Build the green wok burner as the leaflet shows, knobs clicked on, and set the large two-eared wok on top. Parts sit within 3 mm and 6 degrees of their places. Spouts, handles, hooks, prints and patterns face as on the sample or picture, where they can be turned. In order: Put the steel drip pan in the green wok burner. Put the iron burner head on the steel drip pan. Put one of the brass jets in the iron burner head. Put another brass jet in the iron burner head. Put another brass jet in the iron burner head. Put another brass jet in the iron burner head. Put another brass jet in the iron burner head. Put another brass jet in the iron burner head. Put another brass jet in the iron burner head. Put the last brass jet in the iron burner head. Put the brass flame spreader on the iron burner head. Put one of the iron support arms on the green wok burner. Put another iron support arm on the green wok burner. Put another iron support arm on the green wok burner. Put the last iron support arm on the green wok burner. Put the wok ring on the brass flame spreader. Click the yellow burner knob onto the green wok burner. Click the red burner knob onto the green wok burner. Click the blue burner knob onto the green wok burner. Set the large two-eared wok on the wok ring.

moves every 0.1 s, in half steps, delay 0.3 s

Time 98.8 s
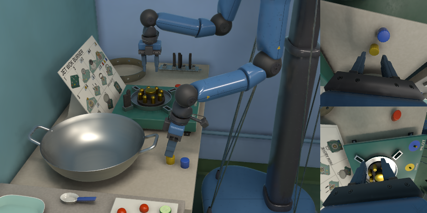C529 R489680650500600499599500483043e569635665 L505707531476597504484500401045e590637562

R549504590502544499500
R551506589500542500500
R552506591500542500500
R550508591502542499500
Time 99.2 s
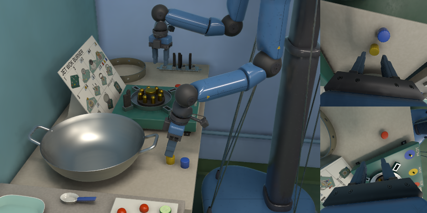C529 R499680668500600500589500455043e578637668 L505707531476597504484500401045e590637562

R549512590502542499500
R549512590502542499500
R549514590502542499500
R547516591502542499500
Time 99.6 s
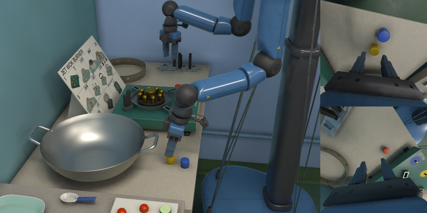C529 R511681688500600499570500428043e587637669 L505707531476597504484500401045e590637562

R548516592502542499500
R548516592502542499500
R547516591502542499500
R545516587502540499500
